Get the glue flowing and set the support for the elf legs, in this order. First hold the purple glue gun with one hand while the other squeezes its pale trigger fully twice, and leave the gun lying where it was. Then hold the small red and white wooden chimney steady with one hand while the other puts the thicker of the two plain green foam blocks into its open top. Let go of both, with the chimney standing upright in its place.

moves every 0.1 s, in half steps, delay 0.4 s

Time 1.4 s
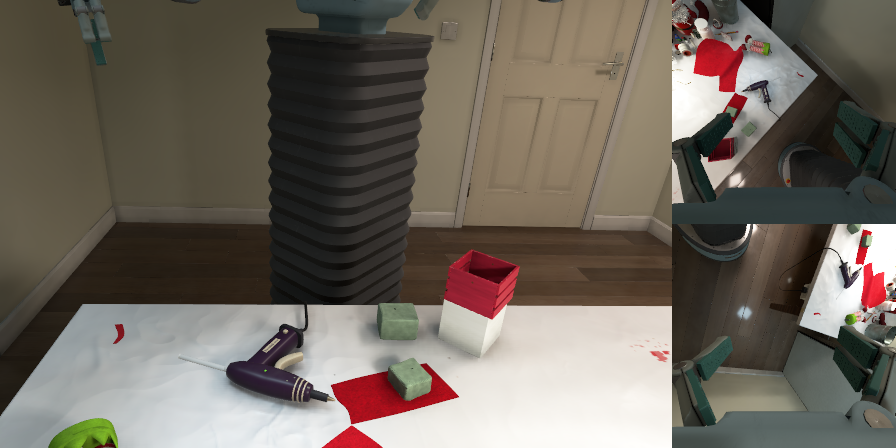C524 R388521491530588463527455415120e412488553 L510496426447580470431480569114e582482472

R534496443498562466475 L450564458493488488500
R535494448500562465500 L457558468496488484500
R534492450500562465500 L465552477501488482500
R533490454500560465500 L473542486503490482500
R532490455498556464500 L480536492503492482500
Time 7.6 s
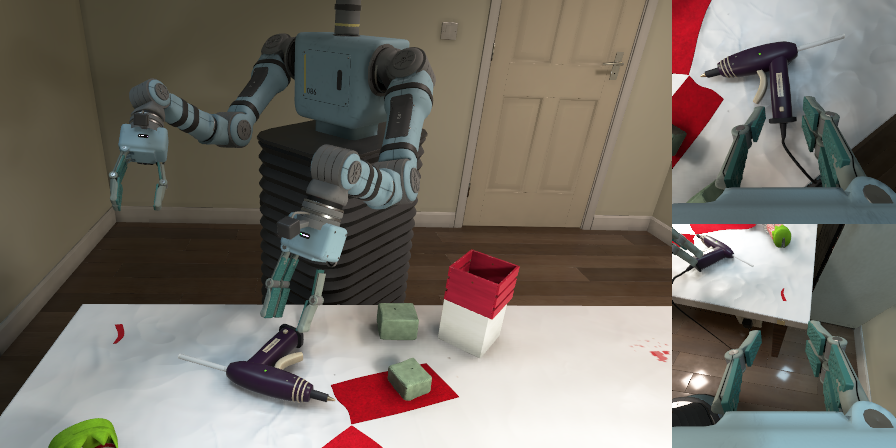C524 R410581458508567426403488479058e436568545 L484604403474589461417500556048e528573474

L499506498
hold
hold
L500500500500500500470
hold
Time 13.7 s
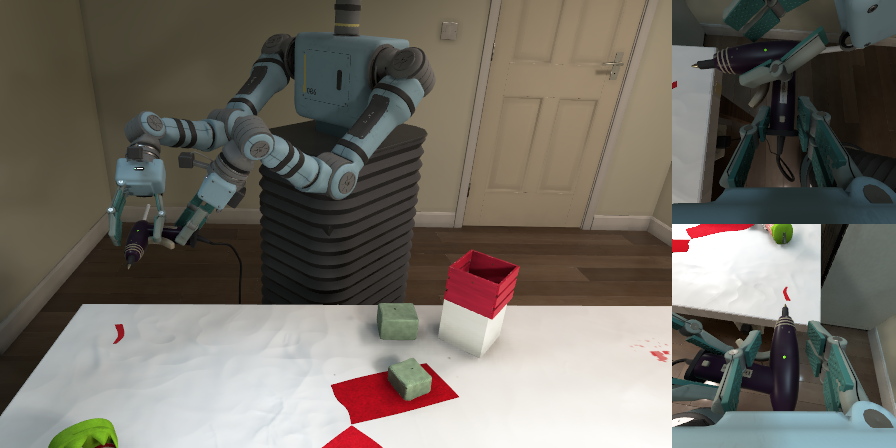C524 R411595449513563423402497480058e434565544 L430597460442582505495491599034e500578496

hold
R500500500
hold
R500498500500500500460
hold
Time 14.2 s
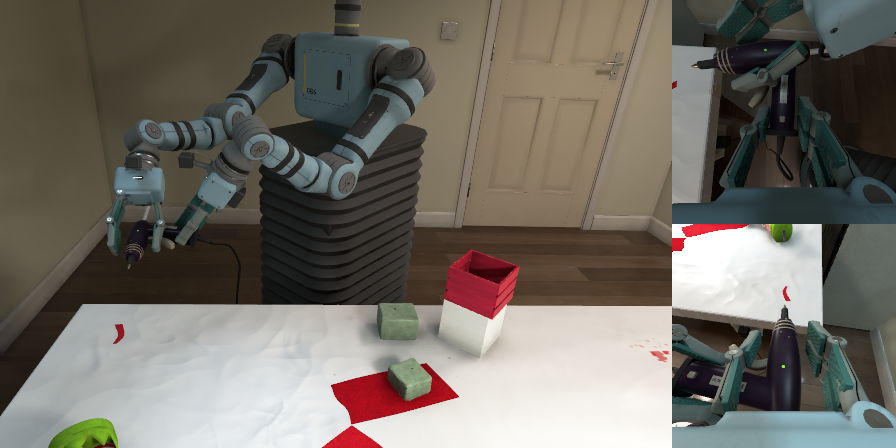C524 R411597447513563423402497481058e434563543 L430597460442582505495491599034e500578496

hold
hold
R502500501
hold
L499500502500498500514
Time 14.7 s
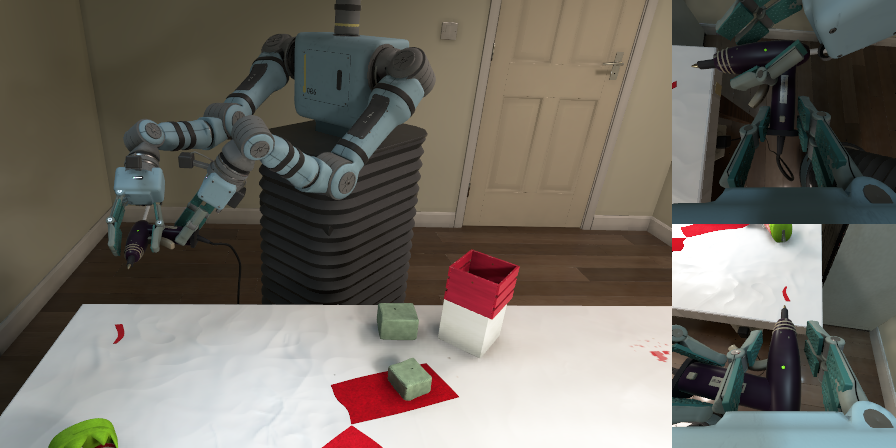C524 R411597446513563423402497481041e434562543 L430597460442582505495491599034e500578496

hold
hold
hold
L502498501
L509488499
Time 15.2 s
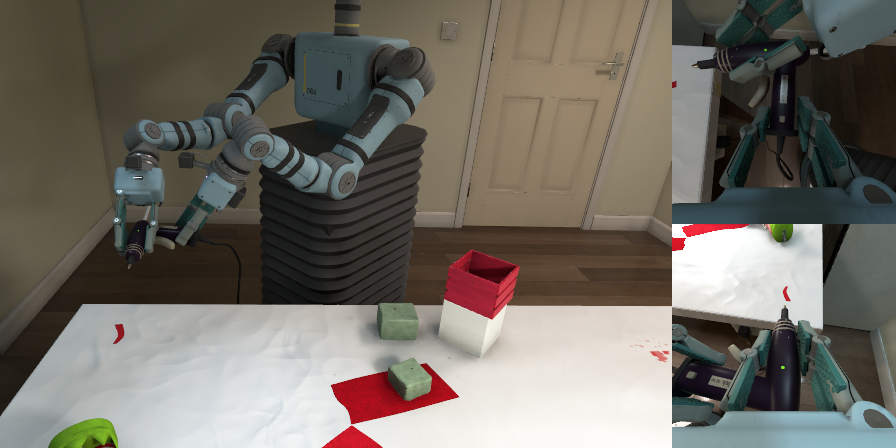C524 R411597447514563423402497480034e434562543 L430597461443582505495491599035e500578496

L515478498
L517476499
L515482500
L508490500
L502496501500502500535
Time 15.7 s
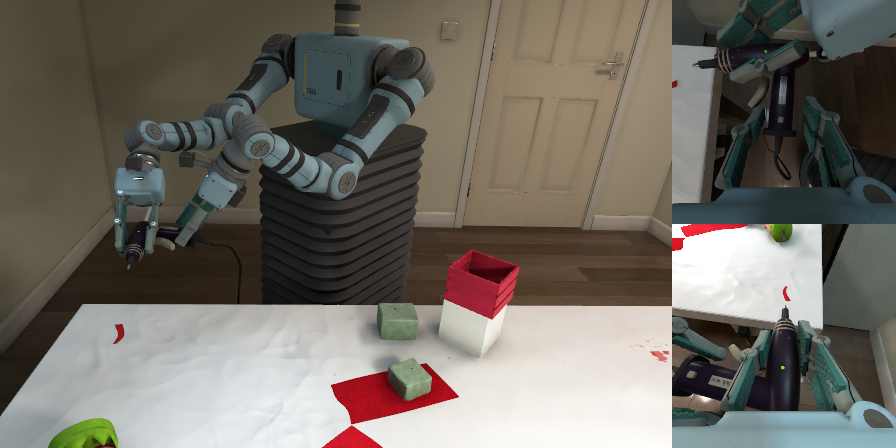C524 R411597446513563423402496481034e434563543 L432595460442582504494491599049e500578496

hold
hold
hold
hold
hold
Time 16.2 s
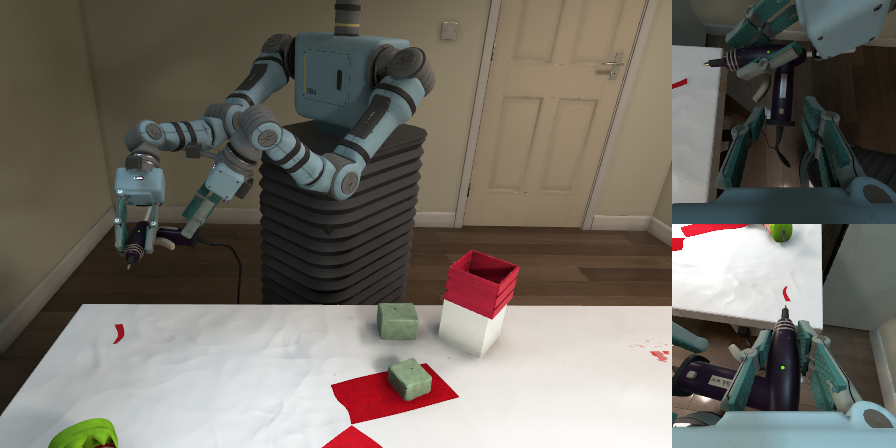C524 R411597446513563423402496481034e434563543 L434592460442582505495491599053e501578495

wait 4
R499496502
hold
R501498502
hold
hold
hold
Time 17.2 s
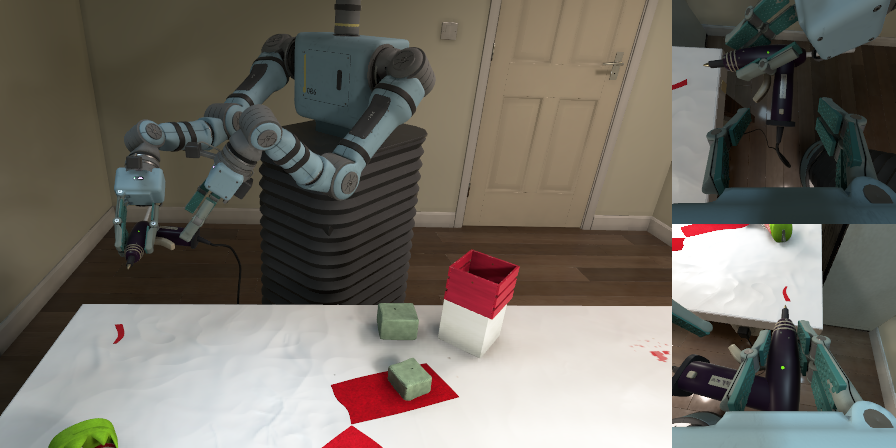C524 R411597446513563423402496481034e434563543 L434592460442582505495491599084e501578494

hold
hold
L492500498498500506500
L485502495497500511500
L477508493497502516500
L471512491497502518500
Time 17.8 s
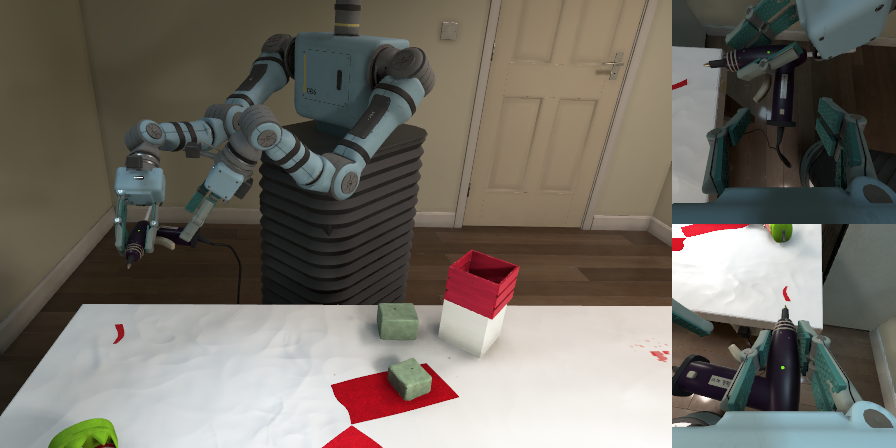C524 R411597447513563423402496481034e434563543 L434592460442582505495491599084e501578494

L471514493495502515500
L474514496497500510500
L479514500498500506500
L485510502
L493506502
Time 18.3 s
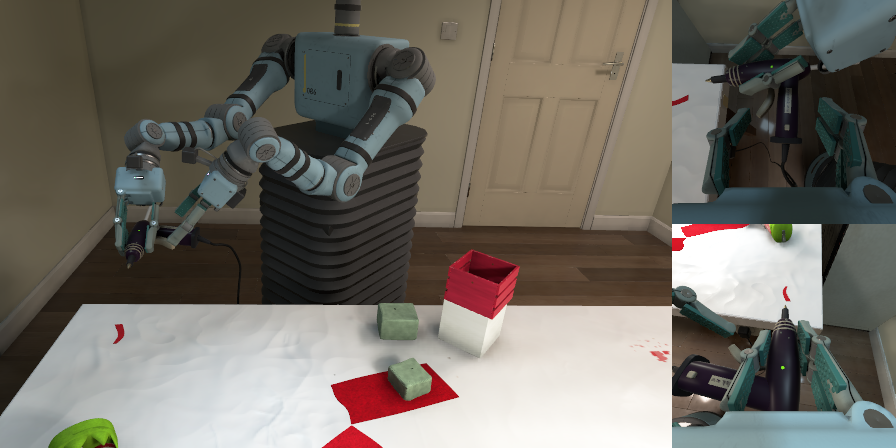C524 R411597447513563423402496481034e434563543 L427594458433574504498493600084e502580495

hold
hold
L500498500
L500498500499500502460
L500500500499500502460
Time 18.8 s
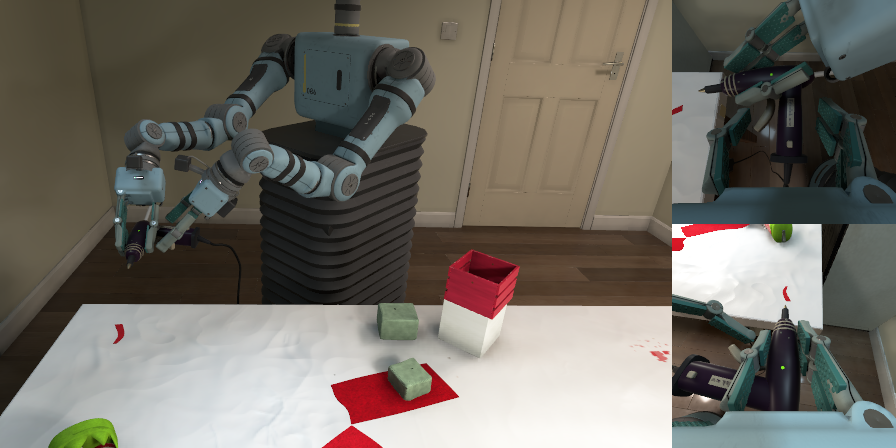C524 R411597447513563423402496481034e434563543 L424597458431572503498494600084e501580496

L500500500500500500460
L502500501500500500460
L501500502500500500476
hold
L501500498498498499539
hold
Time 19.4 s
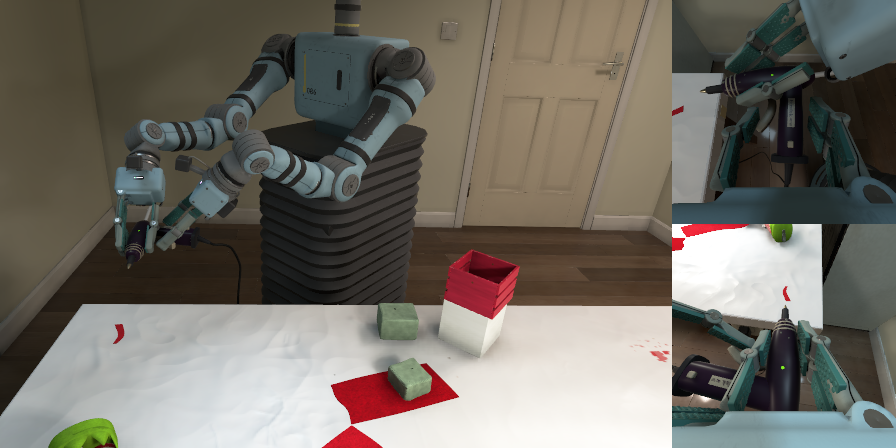C524 R411597447513563423402496481034e434563543 L424597458431572503498494600046e502580496

hold
hold
hold
L500498500
hold
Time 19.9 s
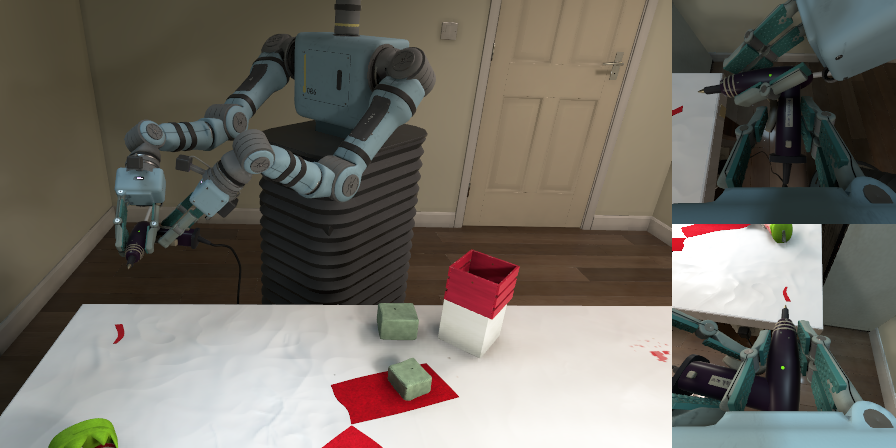C524 R411597447513563423402496480034e434563543 L424597458431572503498494600055e502580497

L500498500500500500460
L500500500500500500460
L500500500500500500460
L501500502500500500466
hold
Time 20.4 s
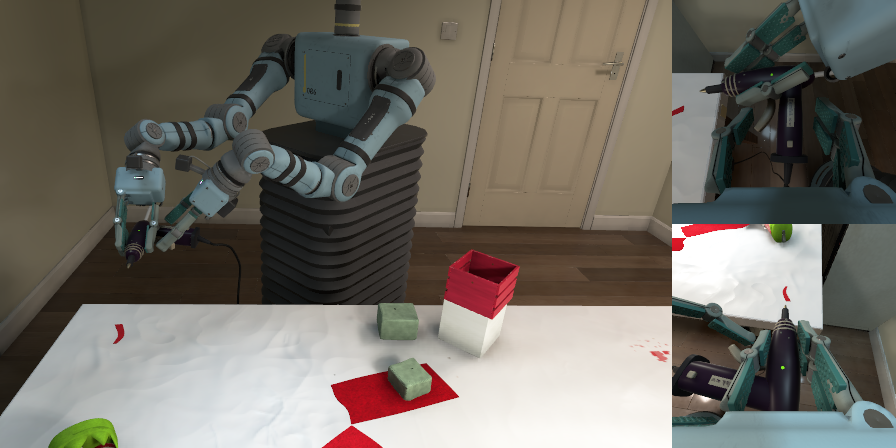C524 R411597447513563423402496481034e434563543 L424597458431572503498494600077e502580497

hold
L501500496500498500540
L501500496500498500540
L501500498500498500540
L499500502500500500533
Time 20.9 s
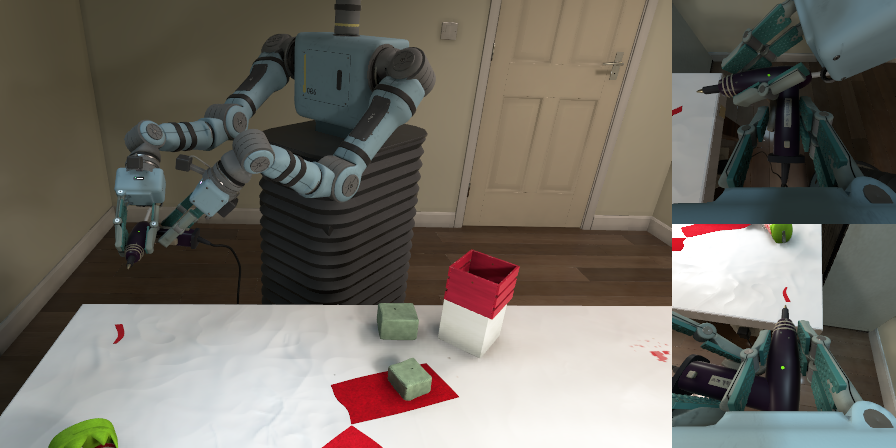C524 R411597446513562423402496481034e434563543 L424597459431572503499494600038e502580497

hold
L500498500
hold
hold
L512490502499500498500
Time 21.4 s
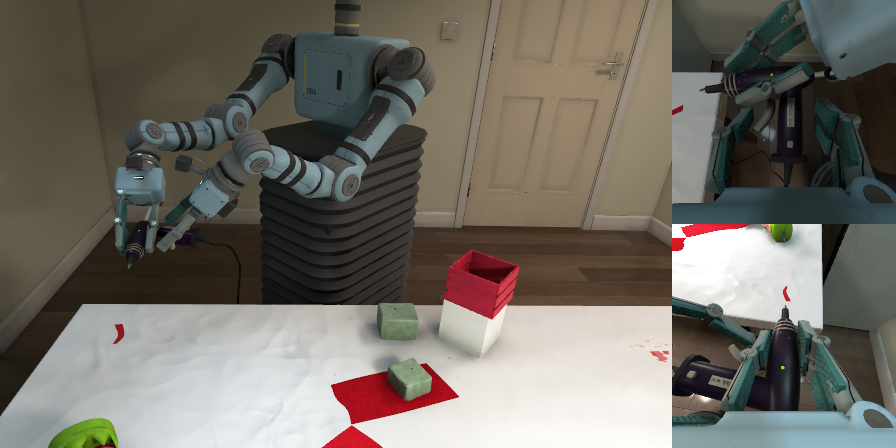C524 R411597447513563423402496481034e434563543 L424597458431572503498494600084e502580496

L522482503500500494500
L529480502500502487500
L530482503501502484500
L528484504500502481500
L522488504500504481500
L517492505501504484500
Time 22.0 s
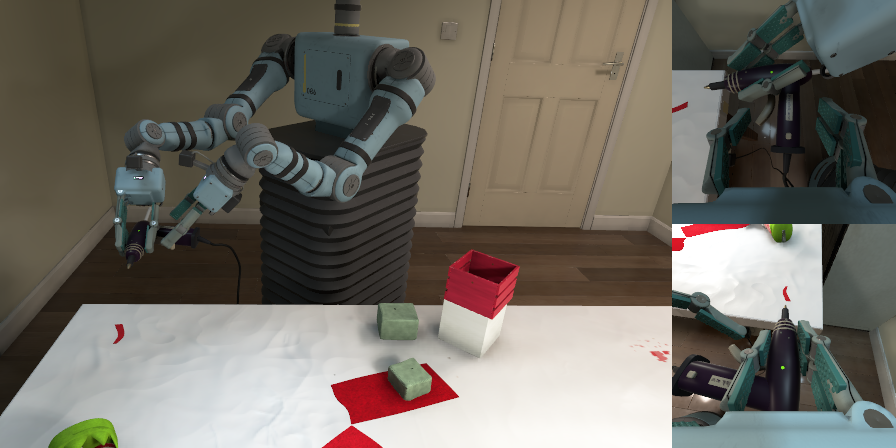C524 R411597447513563423402496481034e434563543 L428594458434575503498494600084e502579496

L515492505502502488500
L514494502501502490500
L508496502500502492500
L504498501
hold
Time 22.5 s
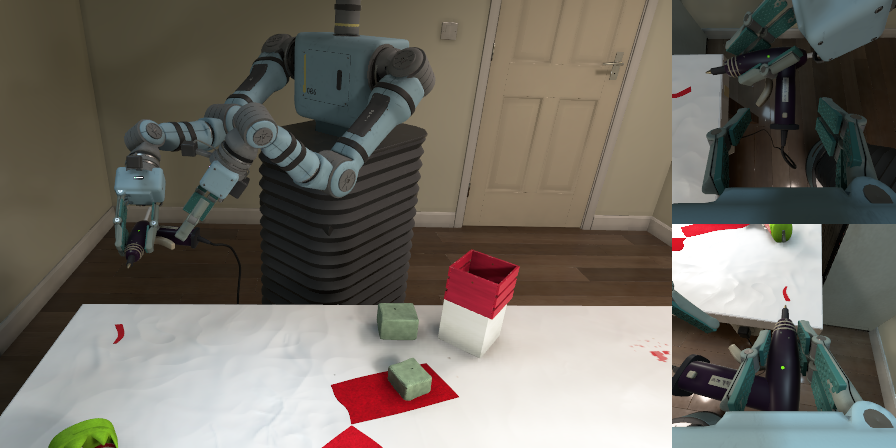C524 R411597447513563423402496481034e434563543 L434591459445584504499495600084e499576494

hold
L500498500500500500465
hold
hold
L501500502
hold
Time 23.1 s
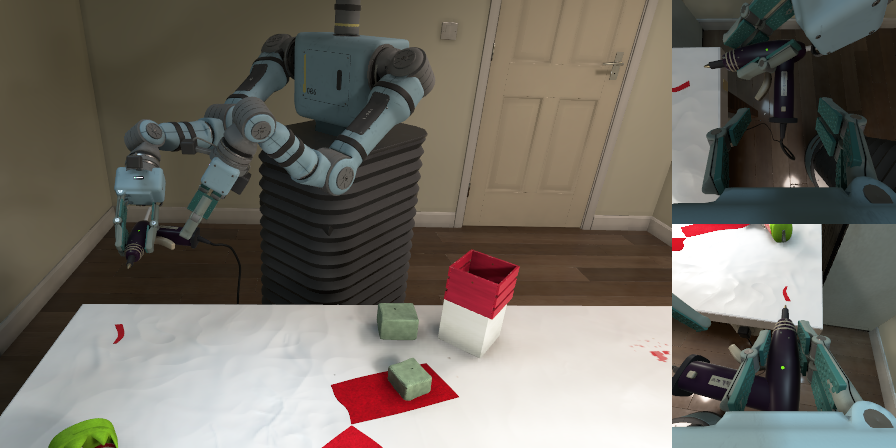C524 R411597447513563423402496481034e434563543 L435591460448585505500494600084e499575493

hold
L500500500
L494510500
L489518501
L489520503
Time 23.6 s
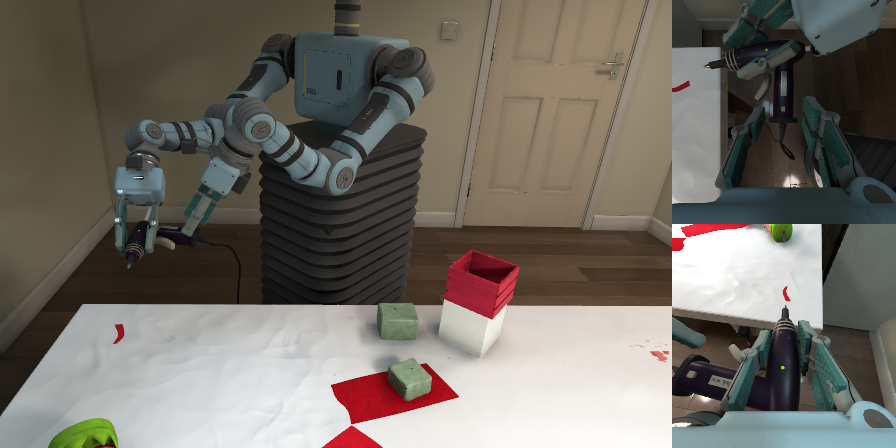C524 R411597447513563423402496481034e434563543 L435591460448585505500494600049e499575493

L489518503
L491514501
L494508500
L498504501
hold
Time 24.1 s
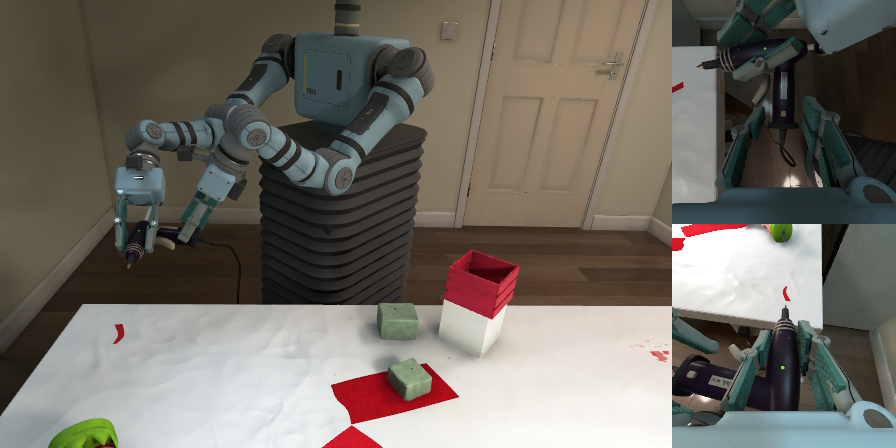C524 R411597447513563423402496481034e434563543 L432595460448586505500494600049e498576495

hold
L500498500498500499470
hold
L500498500500500500500
hold
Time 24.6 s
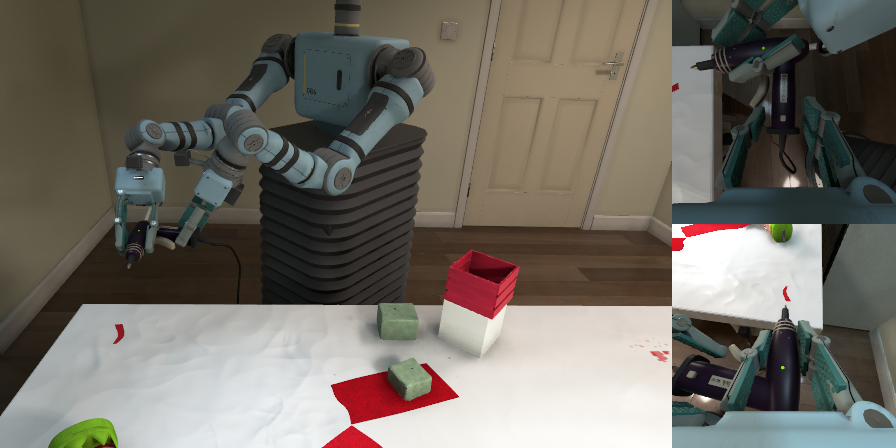C524 R411597447513563423402496481034e434563543 L431596460448585505500494600049e498576495

R501498502500498500524
hold
hold
hold
L501498502
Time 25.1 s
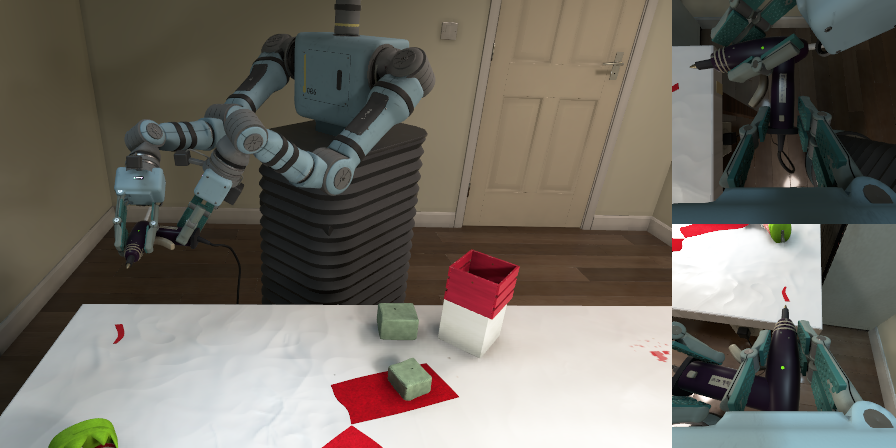C524 R411597446512563423402496481035e434563543 L431596460449586505500495600035e497576495

hold
hold
L500498500
hold
hold
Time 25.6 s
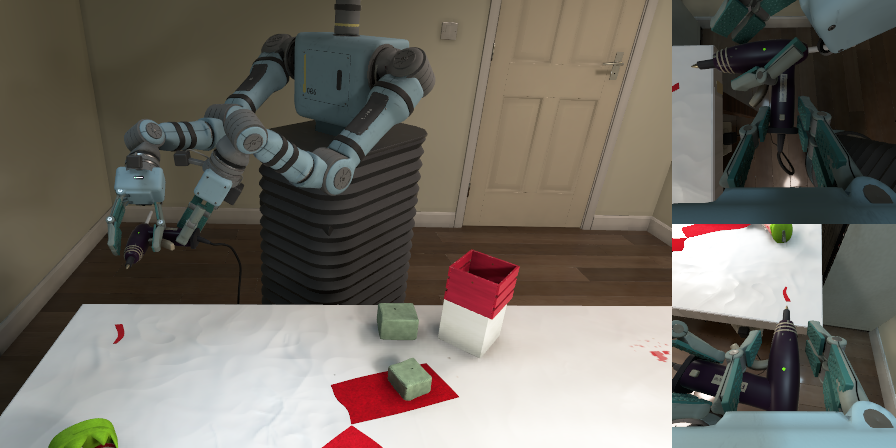C524 R411597447513562423402496481058e434563543 L431596460449586505500495600035e497576495

R500494506
R498486514
R495476524
R495470532 L502498499
R496462534 L510498482499494502500
R496460532 L517498463501486504500
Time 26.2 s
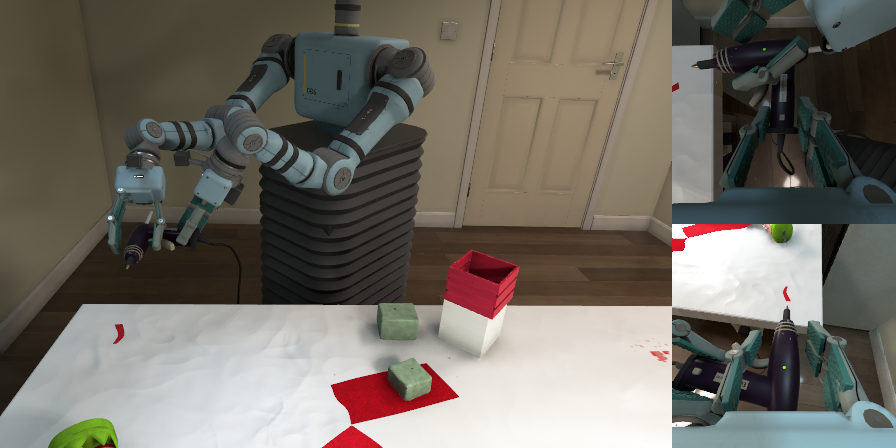C524 R411596448513563423402496481058e435565544 L431597460449586505500494600035e497576495

R496462528 L528494444501480504500
R497466522 L534488429498476506500
R499474516 L540478416496472507500
R498482512 L546470411494470506500
R498488508 L553460407491470508500
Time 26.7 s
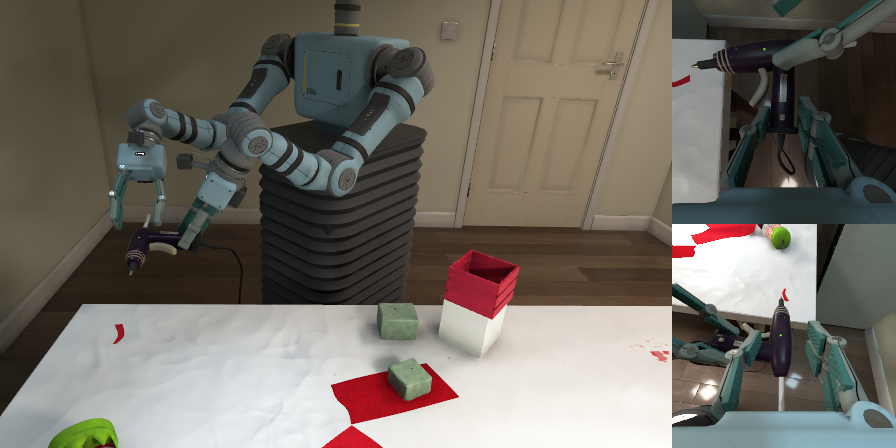C524 R409586457512562423402496481058e435570547 L435596453447585501492494599035e501576491

L554456412489470507500
L558454413489468507500
L561456416490468505500
L566464420493466504500
L571480425495464503500
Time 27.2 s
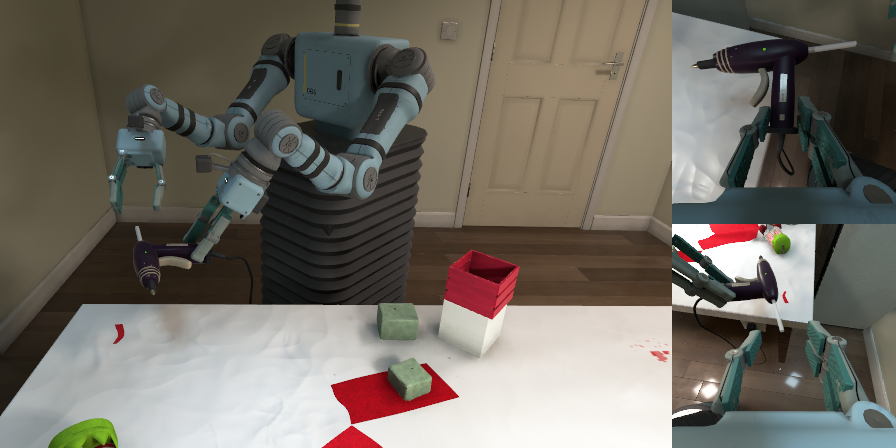C524 R409582459513562423402496481058e434570548 L447588429444581482466497594035e512572480

L576502435500464500500
L576526448505464497500
L572548463508464494500
L564562474509468492500
L555568483509472490500
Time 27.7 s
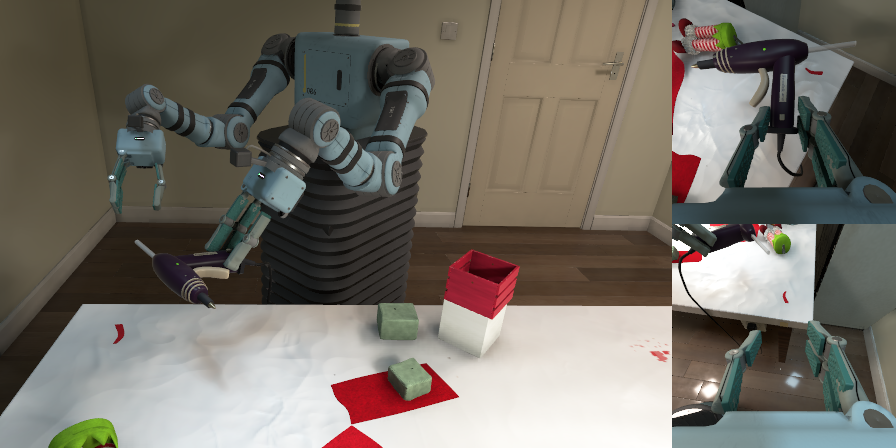C524 R409582459513562423402496481058e434570548 L465582408451578462438499579035e523568472

L542566492509478492500
L530560499504484495500
L516554501501488498500
L508544502501492498500
L503530503
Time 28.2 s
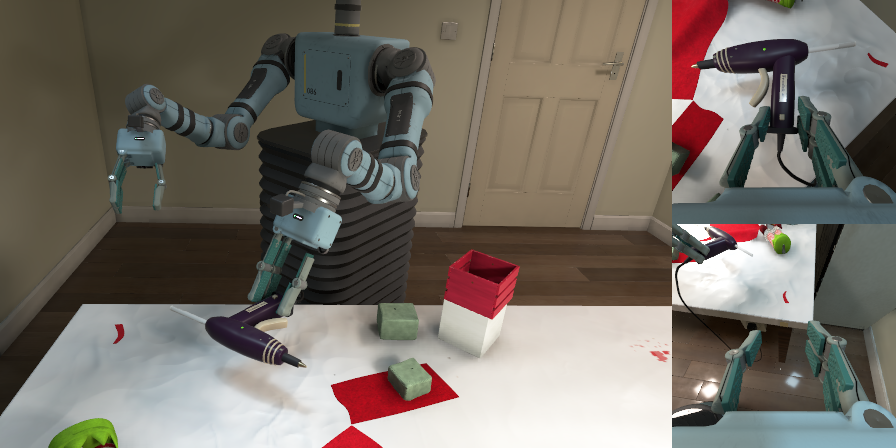C524 R409582459513563423402496481058e434570548 L481597401467585458419497558035e529572473

L501520504500498500500
L499514502500498500513
hold
hold
hold
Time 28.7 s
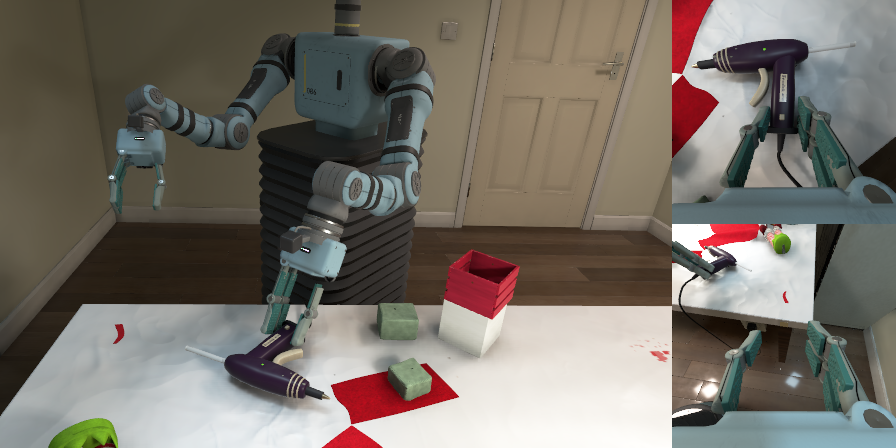C524 R409582459513563423402496481058e434570548 L484608401471586457415498553035e531575475

hold
hold
hold
hold
hold
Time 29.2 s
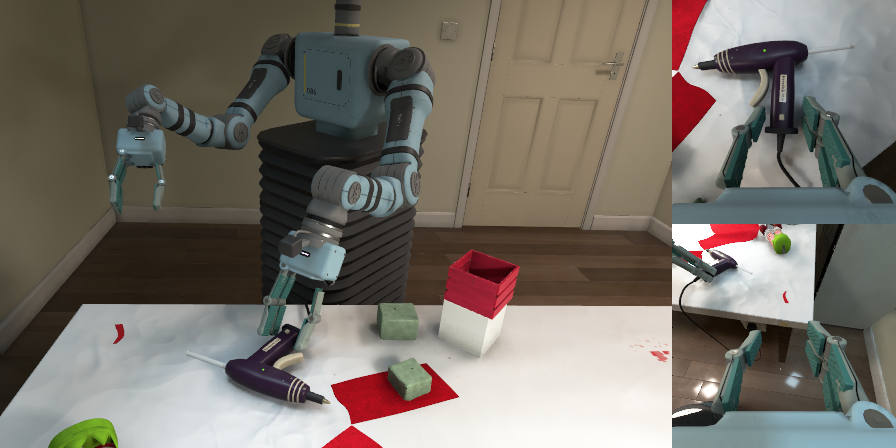C524 R409582459513563423402496481058e434570548 L484609401471586457415498552048e530576475

hold
hold
hold
hold
hold
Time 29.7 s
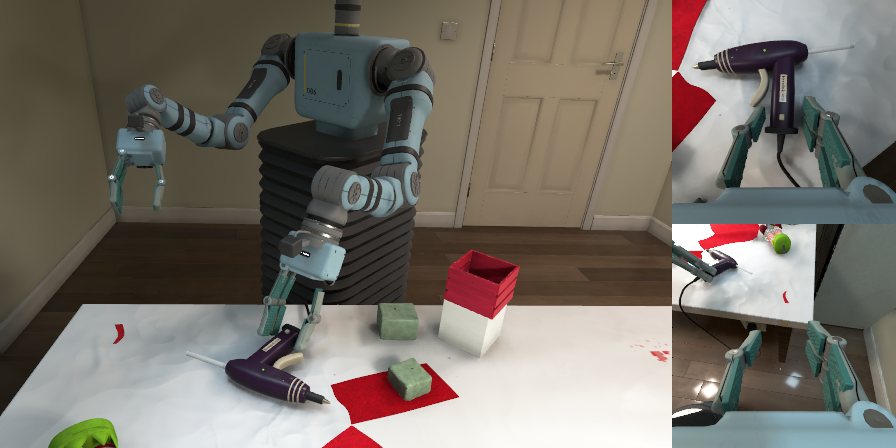C524 R409582459513563423402496481058e434570548 L484609401471586457415498552048e530576475

hold
R502496501 L500496500
R502488501e500490500 L500488500e502490501
R500478500e500478500 L500478500e501480502
R500470500e500468500 L500470500e501468502
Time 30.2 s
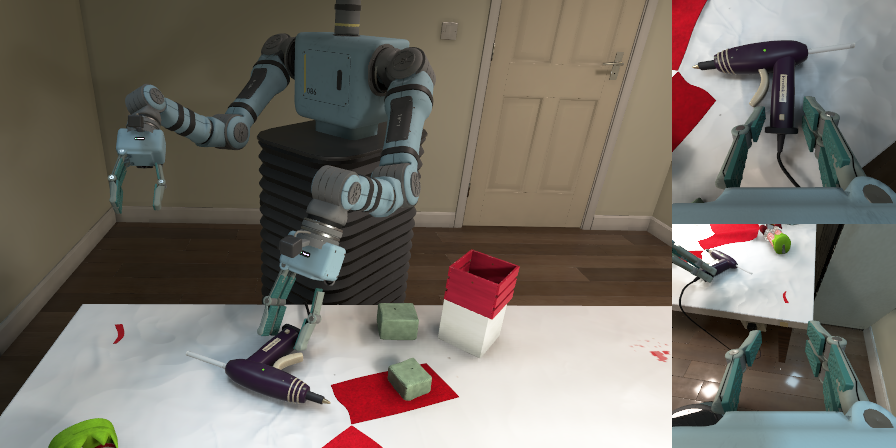C524 R409582459513563423402496481058e434570548 L484609401471586457415498552048e530576475

R499462502e500462500 L499462502e501464502
R499454502e500458500 L499452502e500460500
R500452500e499456498 L500450500e500458500
R500454500e499456498 L500454500e500458500
R500458500e500458500 L500460500e502460501
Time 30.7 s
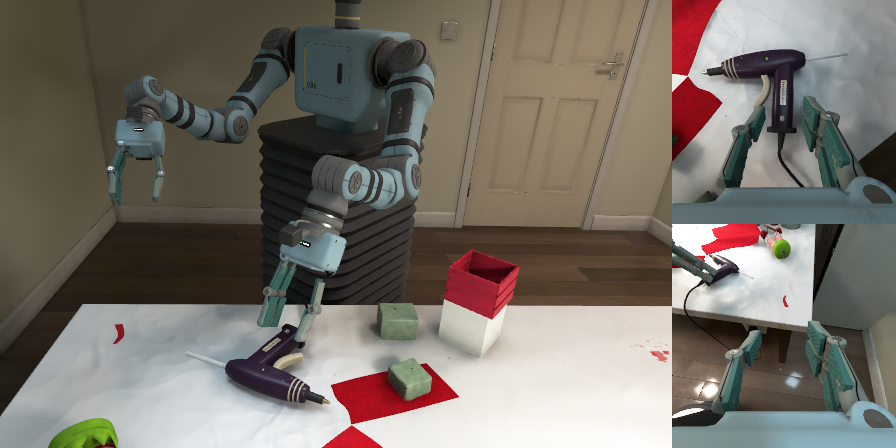C524 R409575459513562423402496481058e434564548 L484602401471586457415498552048e530569475

R500460500e500460500 L500460500e502462501
R500462500e500462500 L500462500e502462501
R499464502e500464500 L500464500e501464502
R499464502e500464500 L500464500e501464502
R500464500e500462500 L500462500e501464502
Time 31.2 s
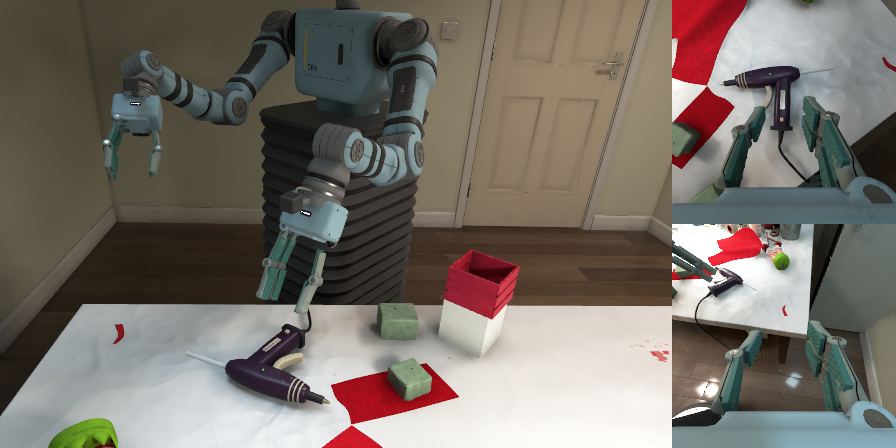C524 R409563459513563423402496481058e434553547 L484590401471586457415498552048e530558475

R500462500e500460500 L500462500e501462502
R500458500e500460500 L500460500e501460502
R500458500e500460500 L499460502e501460502
R502462501e502460501 L499460502e501462502
R502460501e502460501 L500458500e502460501
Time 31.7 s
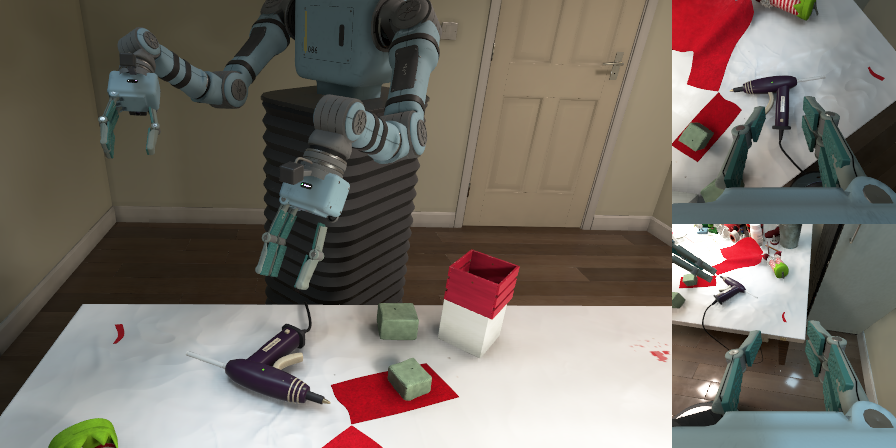C524 R409554459513563423402496481058e434545547 L484581401471586457415498552048e530550475

R499460502e500460500 L500460500e502460501
R499458502e500458500 L500460500e502460501
R500458500e500458500 L500458500e502460501
R500462500e500460500 L500460500e501460502
R500460500e500458500 L500460500e501460502
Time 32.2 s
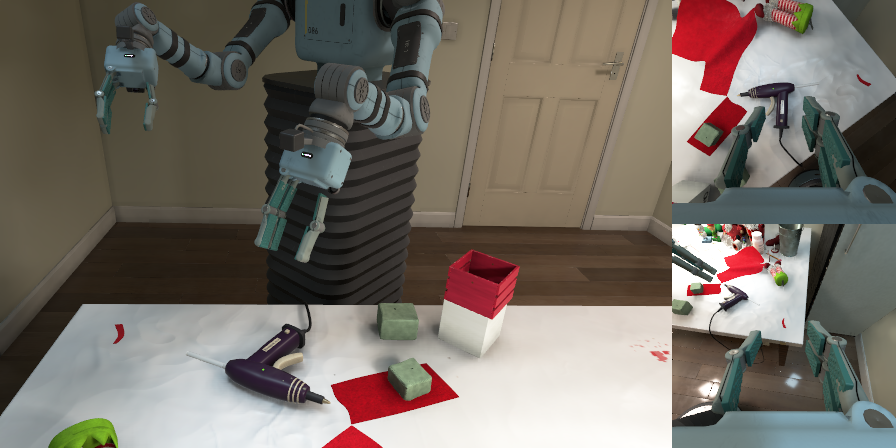C524 R409542459513563423402496481058e434532547 L484569401471586457415498552048e530537475

R500458500e500458500 L500460500e501460502
R500458500e500458500 L500458500e502460501
R499462502e500462500 L500460500e502462501
R499462502e499462502 L499462502e501462502
R500464500e501462502 L499464502e501462502
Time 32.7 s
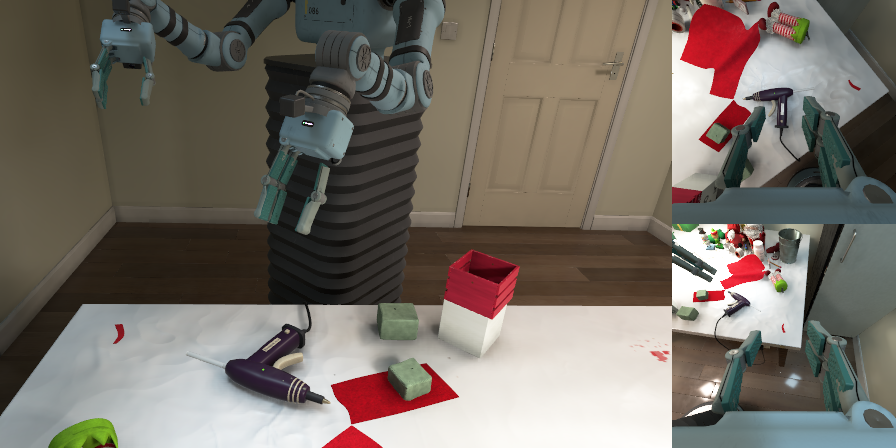C524 R409531459513562423402496481058e434520547 L484558401471586457415498552048e530526475

R500470500e501464502 L500470500e501464502
R500480500e503472503 L500478500e501470502
R499488502e501484502 L500488500e501484502
hold
R500500500
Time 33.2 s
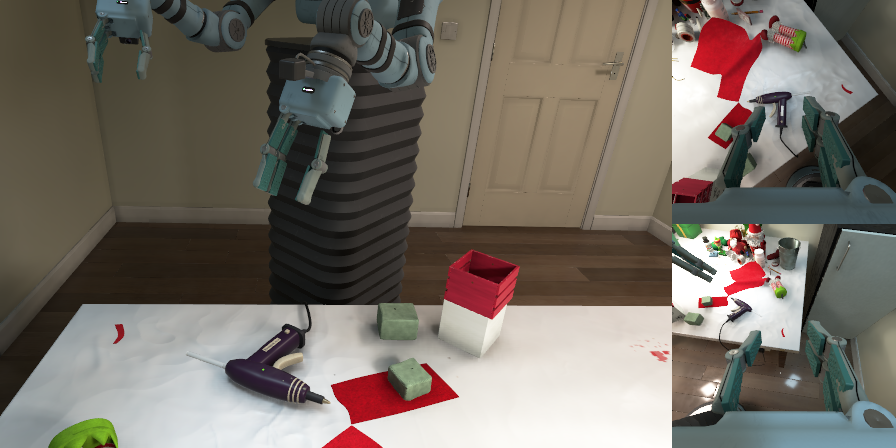C524 R409521459513562423402496480058e434510548 L484548401471586457415498552048e530516475

hold
hold
hold
R507512511500494500500 L515506498496504505500
R516528522501486498500 L533514493495510511500
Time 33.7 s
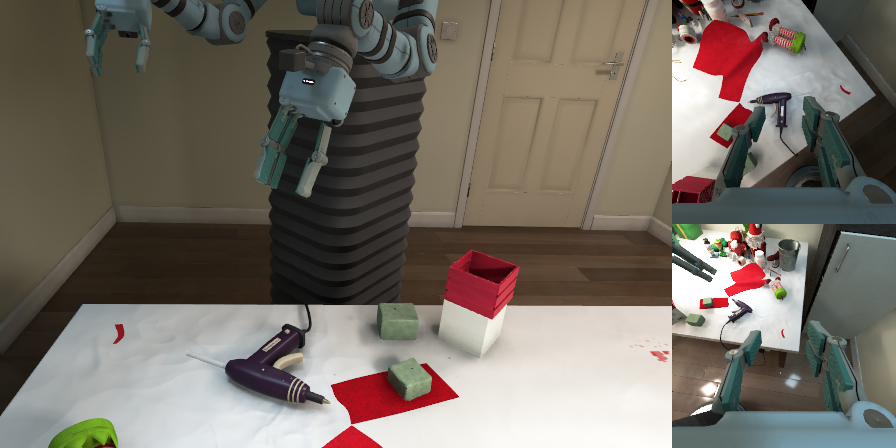C524 R409520459513563423402496481058e434508548 L483547401471586457415498552048e530514475

R524542532501480498500 L548522494493514515500
R530552538501476498500 L562528496495518517500
R535564548501470496500 L575532502492520519500
R541572558501466496500 L586534507492520519500
R542572563499466496500 L588534514490518518500
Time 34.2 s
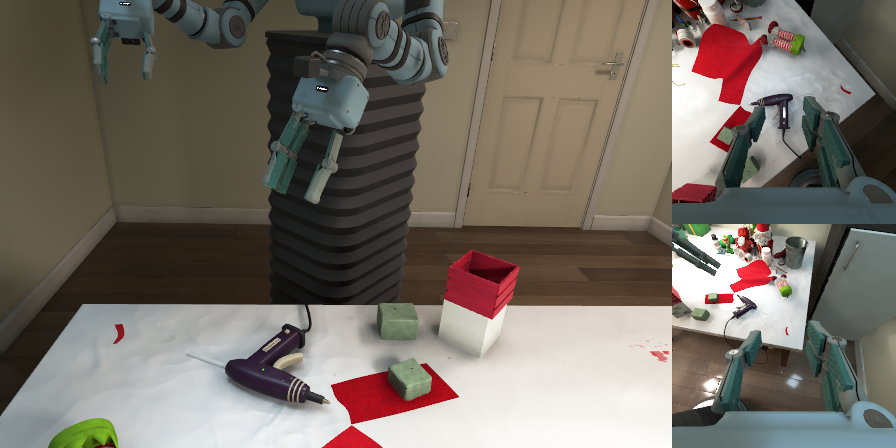C524 R412526463520563425404497472058e434512551 L489550400464582456418494557048e540516476

R543572565499466496540 L589532517491514516500
R542574567499464496540 L592528520492510514500
R542572567499466496540 L590526521491508510540
R542570569500468494540 L583522521491504508540
R542568569498470493528 L579520522491502508540
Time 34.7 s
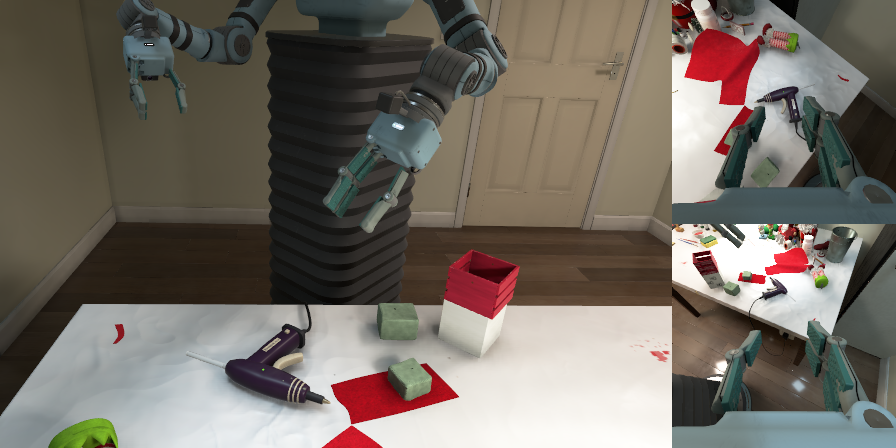C524 R422544478542562433416499446058e436522562 L511559402444571458431487571048e568514481

R538562568497472495500 L575518523492500506538
R538558566497474495500 L574518525491498503500
R531548555499478498500 L568516525492496500500
R529544550499480498500 L565516526494496500500
R525536541499484498500 L565518528494494498500
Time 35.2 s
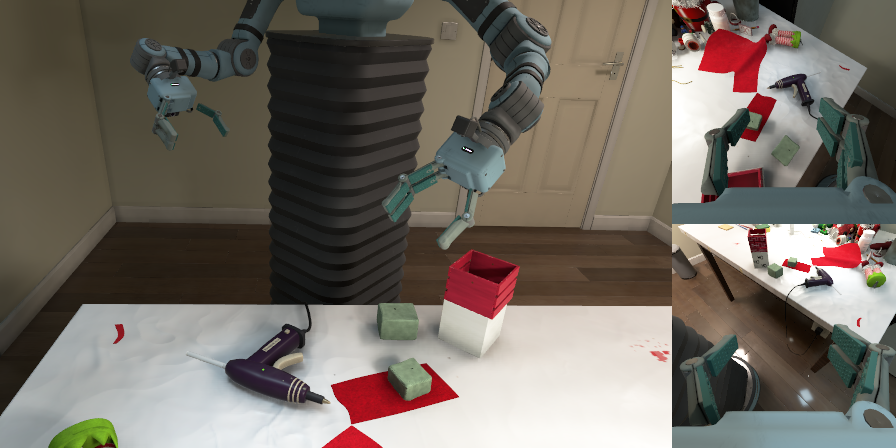C524 R433563496562558446434500425110e438530572 L534565408437563454434488574105e586507488

R519526533499486498500 L563518526495492496500
R513520527501490498500 L557518526495492494500
R509514519501494498500 L551516524495492494500
R505508510500496500500 L546516522497492495500
L537514517497492495500
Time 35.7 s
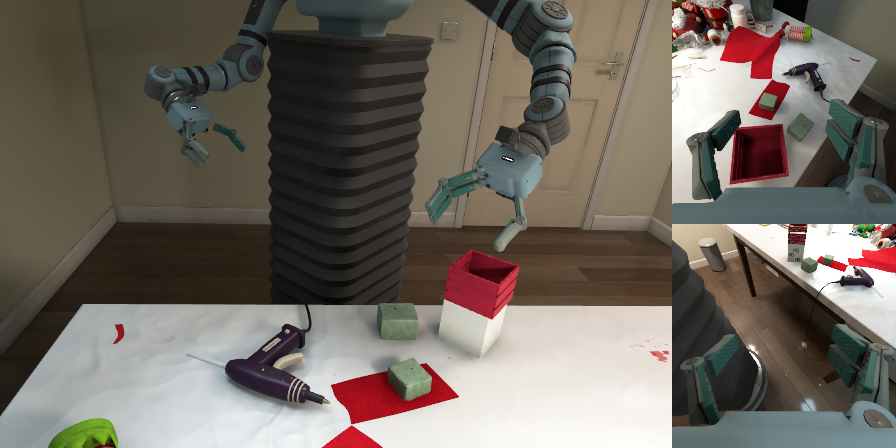C524 R441574509571555456448500415110e440533578 L552569415440560447430493571105e595500494

L529510515497494495500
L525510514499494496500
L518508510501496496500
L512504508501498496500
hold
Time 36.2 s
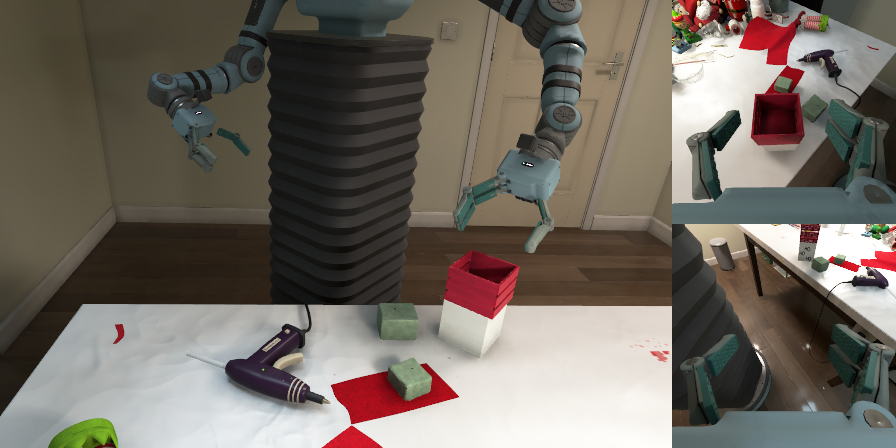C524 R442576511573554458450500413110e440533579 L563573420447561441425499566105e600496497

hold
L500500500
hold
hold
hold
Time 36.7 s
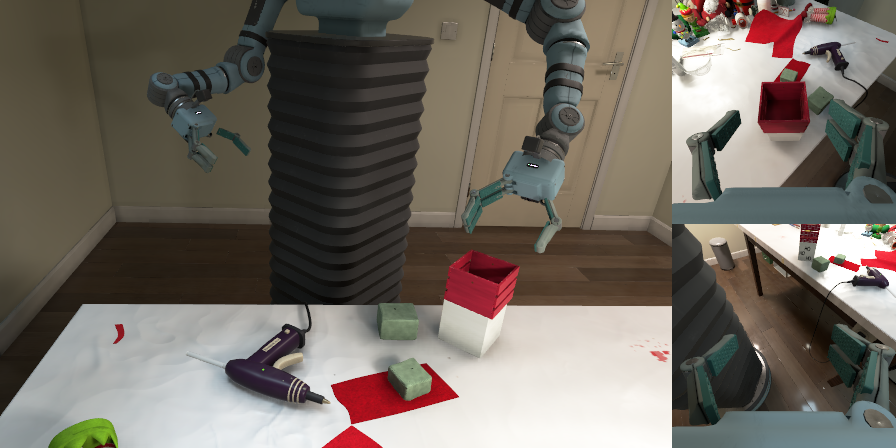C524 R442576511573554458450500413110e440533579 L566574421449562440424500565105e601495498

hold
hold
R500502500
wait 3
L498504499
L495508496
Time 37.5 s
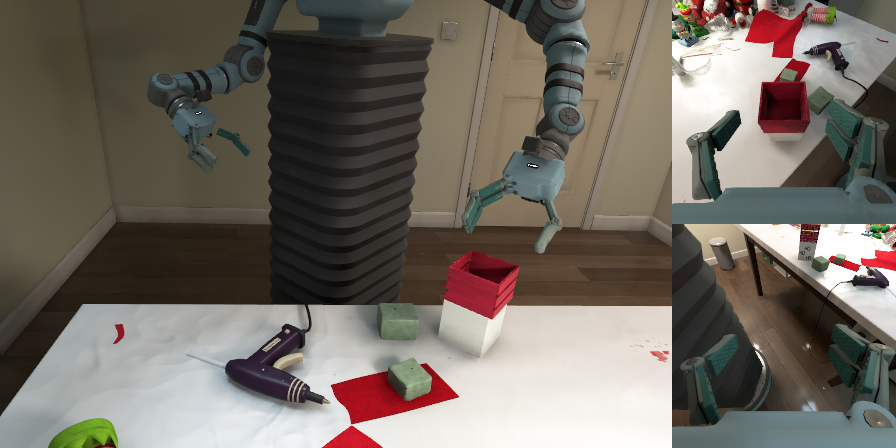C524 R442576511573554458450500413110e440533579 L566574421449562440424500565105e600495498

L494510492
L493514489498498499500
L490522486
L486526483
L483528480
L481530480
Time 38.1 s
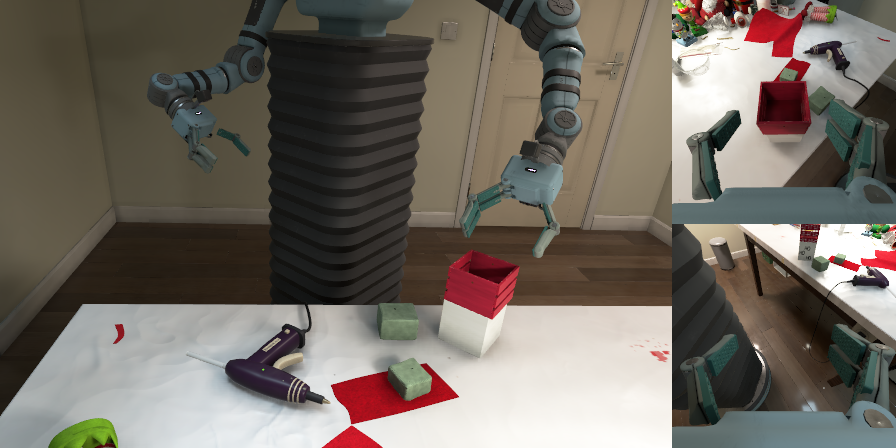C524 R442576511573554458450500413110e440533579 L565576420450562440424500564105e598500499

L484532478
L484530478
L486522483
L489516488
L492510491
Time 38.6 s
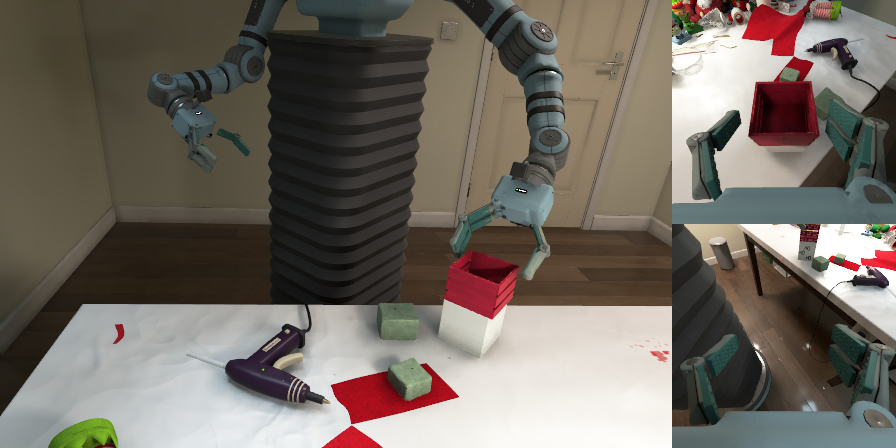C524 R442576511573554458450500413110e440533579 L560585414449561439424500564105e588512497

L495506494
hold
hold
hold
L500500500500498500465
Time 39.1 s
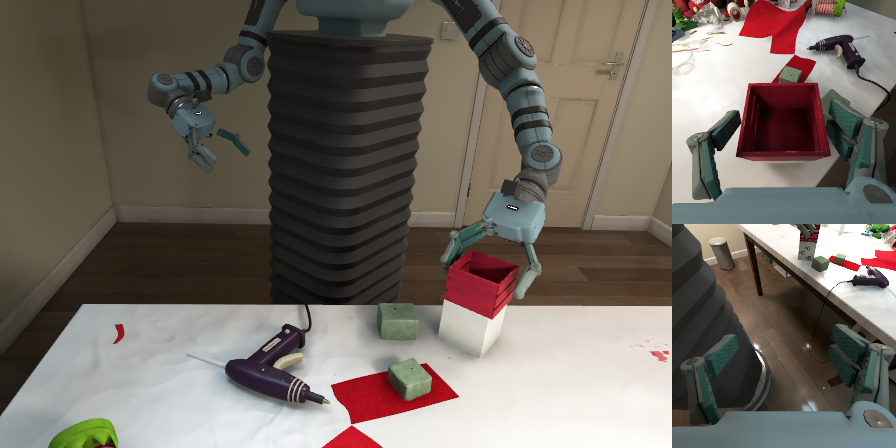C524 R442576511573554458450500413110e440533579 L557589411450562439423500564105e580517494

hold
hold
hold
hold
hold
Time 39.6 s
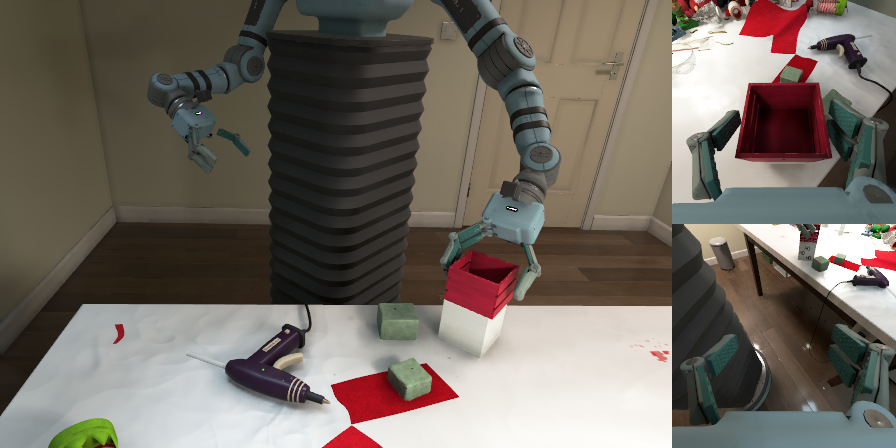C524 R442576511573554458450500413110e440533579 L557589411450562439423500563097e580517494

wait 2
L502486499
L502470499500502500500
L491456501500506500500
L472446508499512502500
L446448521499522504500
